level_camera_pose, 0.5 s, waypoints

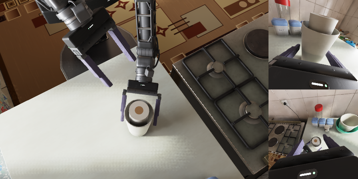R -40 527 284, 54 72 -43, -63 0 -77, 82. L 14 849 243, -13 36 -92, -99 0 13, 110. Camera 936, 0 92 40, 100 0 0
R490632321554572457437500423082 L503712311487536408401500513110

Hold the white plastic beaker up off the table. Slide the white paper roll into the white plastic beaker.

R490632321553573456436500423082 L507703335488537408401500513110
